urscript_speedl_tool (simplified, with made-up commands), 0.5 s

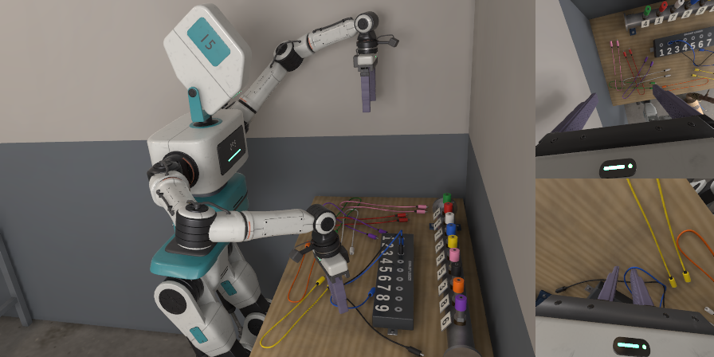R 98 812 1053, 14 99 3, -25 0 97, 27. L 292 443 1616, 0 100 0, -31 0 -95, 128. Base. Camera 1659, -4 39 92, 99 11 0

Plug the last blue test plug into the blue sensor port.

right: speedl(in_tool([-0.014, 0.002, -0.042, -0.02, -0.03, -0.08]), a=5)
right: rq_move(201)
left: speedl(in_tool([0.000, 0.000, 0.000, 0.00, 0.00, 0.00]), a=5)
left: rq_move(0)
set_base([0.000, 0.000, 0.000])
